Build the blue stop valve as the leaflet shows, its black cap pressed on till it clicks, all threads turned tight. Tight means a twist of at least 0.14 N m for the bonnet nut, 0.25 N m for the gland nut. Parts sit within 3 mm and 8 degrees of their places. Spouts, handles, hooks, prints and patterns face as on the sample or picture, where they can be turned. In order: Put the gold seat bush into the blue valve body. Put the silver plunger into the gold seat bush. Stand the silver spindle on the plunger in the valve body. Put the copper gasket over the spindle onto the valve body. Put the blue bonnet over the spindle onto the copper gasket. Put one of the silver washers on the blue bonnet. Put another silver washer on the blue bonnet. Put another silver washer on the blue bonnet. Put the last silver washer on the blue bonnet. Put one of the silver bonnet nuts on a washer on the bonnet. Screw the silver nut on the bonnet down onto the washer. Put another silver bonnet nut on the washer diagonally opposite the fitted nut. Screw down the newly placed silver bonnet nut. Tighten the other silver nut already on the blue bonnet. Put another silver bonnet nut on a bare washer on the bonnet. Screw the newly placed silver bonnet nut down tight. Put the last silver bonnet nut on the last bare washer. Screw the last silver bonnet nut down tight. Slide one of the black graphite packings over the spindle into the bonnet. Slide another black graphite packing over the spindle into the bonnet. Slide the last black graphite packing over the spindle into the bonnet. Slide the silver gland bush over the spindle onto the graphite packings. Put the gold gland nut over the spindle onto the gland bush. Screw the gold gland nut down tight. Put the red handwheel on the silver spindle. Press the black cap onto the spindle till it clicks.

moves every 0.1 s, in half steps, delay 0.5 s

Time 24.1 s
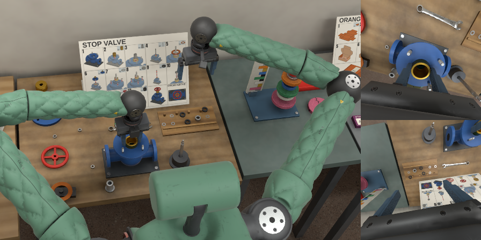C552 R547843565500600500404500471110e665806525 L493884517500600500596500529045e381798468

hold
hold
hold
hold
L499480496e502492500
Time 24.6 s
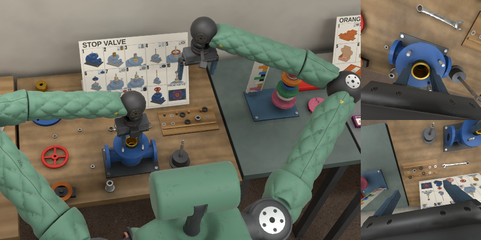C552 R547843565500600500404500471110e665806525 L493884517500600500596500529056e381798468

L499460496e503482496
L497442494e501476490
L494438489
L487446475
L479460462500500500482
L471476447
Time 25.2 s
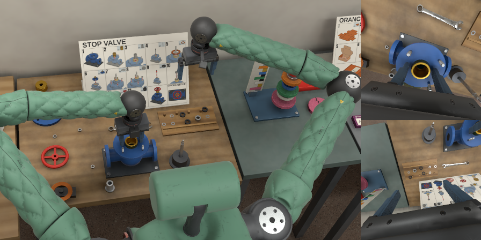C552 R547843565500600500404500471110e665806525 L493882517500600500596500529058e381795467

L465490434e462502454
L460506424e457510449
L458520421e457520449
L460536426e458532455
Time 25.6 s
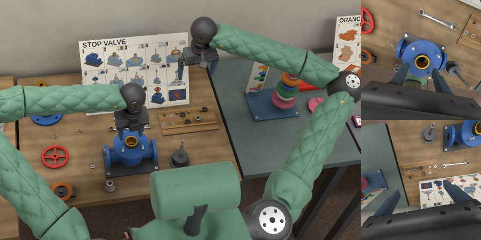C552 R547843565500600500404500471110e665806525 L491871513500600500596500529058e378790461

L463550432e463538462
L471566445e471544478
L479576458e479550491
L487580474e489552506
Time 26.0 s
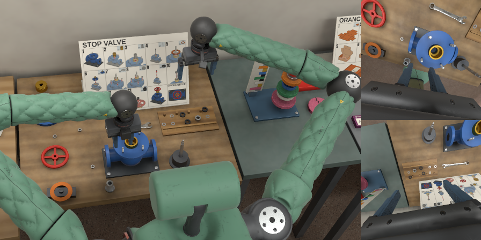C552 R547843565500600500404500471110e665806525 L484870500500600500596500529040e369791450

L494572485e496546515
L497554492
L499538494
L500518498
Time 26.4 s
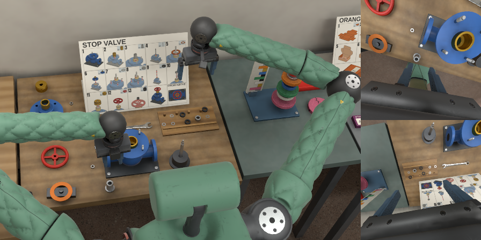C552 R547843565500600500404500471110e665806525 L477882488500600500596500529040e363799443

hold
hold
hold
hold
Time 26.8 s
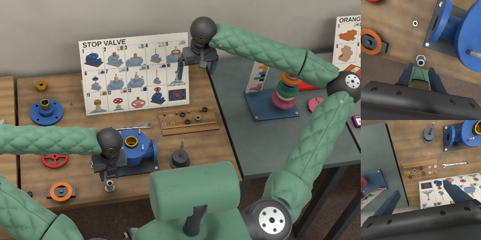C552 R547843565500600500404500471110e665806525 L476896485500600500596500529040e362806445

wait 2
L500506498
L500518498
L500526498
L500528498
L502524498
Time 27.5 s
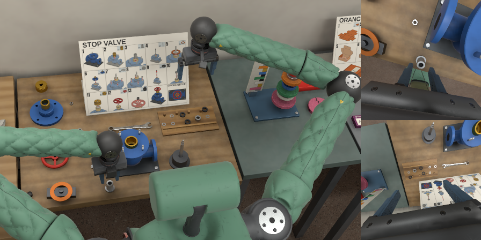C552 R547843565500600500404500471110e665806525 L476898485500600500596500529040e362807446

L502516498
L500508498e503504506
hold
L500498498
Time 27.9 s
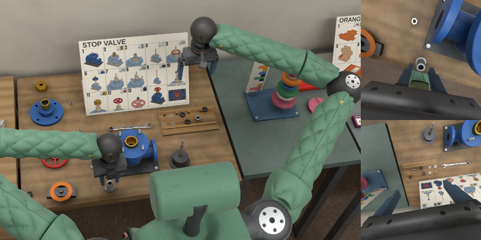C552 R547843565500600500404500471110e665806525 L476904485500600500596500529040e362810447

hold
L500498498500500500460
hold
hold
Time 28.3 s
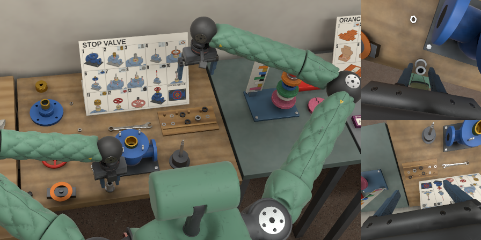C552 R547843565500600500404500471110e665806525 L476905485500600500596500529040e362811448

hold
hold
hold
hold
hold
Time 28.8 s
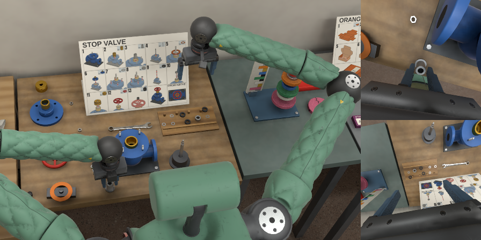C552 R547843565500600500404500471110e665806525 L476905485500600500596500529024e363811448

L500480498
L500460498
L500434498
L500414498e497456478
L502398500e501446478
L505394505e506446481
L508398515e511452491
L513400526e516454500
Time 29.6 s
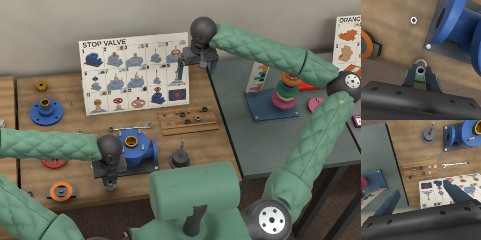C552 R547843565500600500404500471110e665806525 L476901485500600500596500529024e362807446

L521416538e525462519
L528432549e530468532
L534454558e539482549
L537472566e541488555
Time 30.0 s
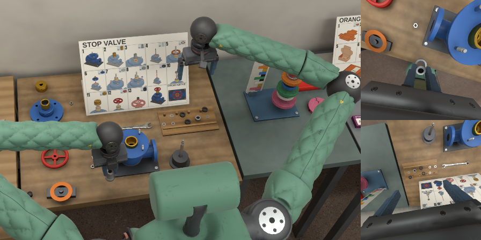C552 R547843565500600500404500471110e665806525 L476881486500600500596500529024e363795442

L537486568e544496561
L535494566e542500557
L532500558e537506554
L526506547e532510546
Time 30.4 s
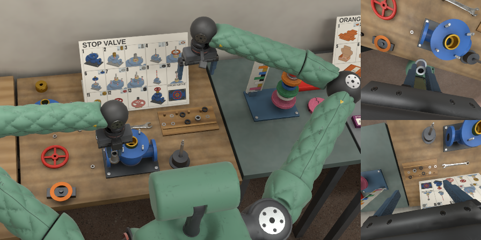C552 R547843565500600500404500471110e665806525 L481865495500600500596500529024e369788447

L521516536e525514539
L513524523
L505526509
L500524500
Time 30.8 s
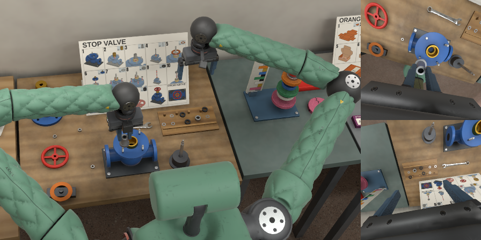C552 R547844565500600500404500471110e665806525 L489863510500600499596500529024e377786458

L498514496
hold
hold
hold
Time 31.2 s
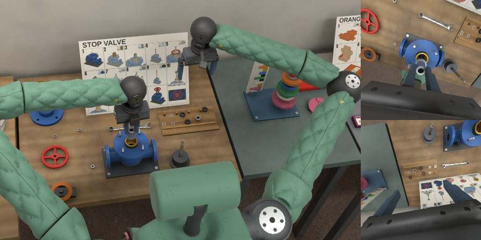C552 R547843565500600500404500471110e665806525 L493867516500600500596500529024e381788463

L500496498
hold
hold
hold
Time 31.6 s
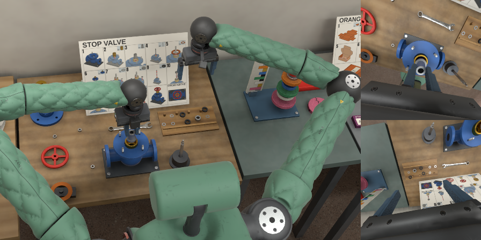C552 R547843565500600500404500471110e665806525 L493870516500600500596500529024e381789464

hold
L500498498
L500502498
L500506498
L500508498
L500508498
L498508498
L498508498
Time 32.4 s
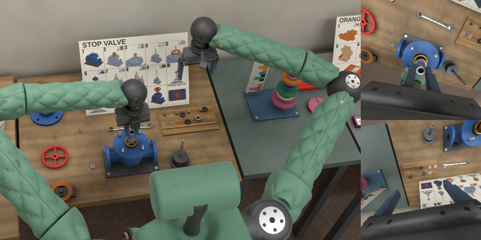C552 R547843565500600500404500471110e665806525 L493870516500600500596500529024e381790464

L498508498
L499508496
L499510496
L500510498
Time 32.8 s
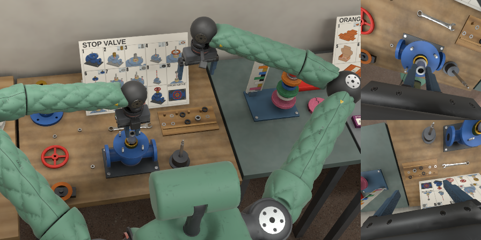C552 R547843565500600500404500471110e665806525 L493873517500600500596500529024e381791465

L500508498
L500508498
L500508498e501506506
L498508498
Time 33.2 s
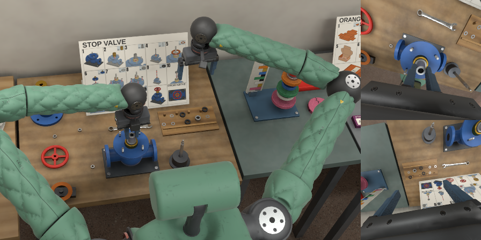C552 R547843565500600500404500471110e665806525 L493875516500600500596500529024e381792465

L498506496
L499508496
L500506498
L500504498
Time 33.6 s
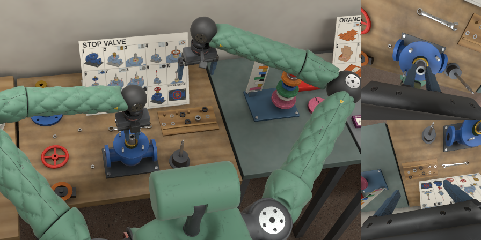C552 R547843565500600500404500471110e665806525 L493878517500600500596500529024e381793466

hold
hold
hold
L498498498500500500514
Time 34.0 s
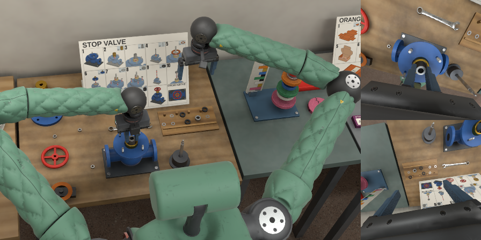C552 R547843565500600500404500471110e665806525 L493880517500600500596500529024e381794467

hold
hold
hold
hold
hold
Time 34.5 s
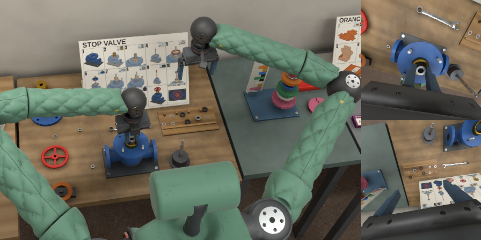C552 R547843565500600500404500471110e665806525 L493880517500600500596500529037e381794467

R496502486500500500460 L499482496
R494508472500500500460 L498468496
R492518455500500500460 L489458489498494496500
R490524441500500500460 L475460479495486493500
R484532425500500500460 L455470467490480487500e451510446
R483538413500500500468 L440484457488478485540
R482544404e499514504 L420496446488476485540
